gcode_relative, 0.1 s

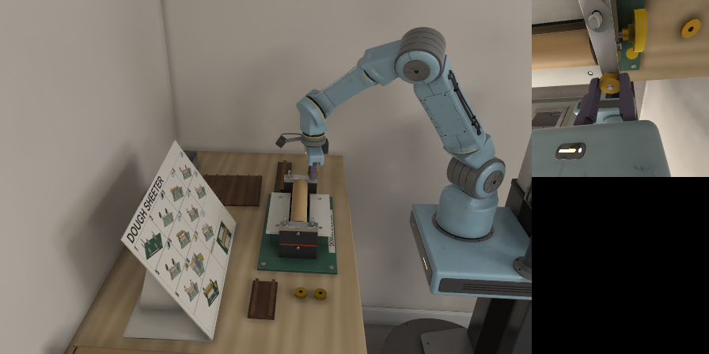R 497 -59 125, 0 0 -100, 13 -99 0, 27. Base. Camera 521 1126 783, 8 -86 -50, -100 -9 -1

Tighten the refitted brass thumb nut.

G91 G1 X0.0 Y0.0 Z0.0 A0.0 B0.0 C0.0 S17.0
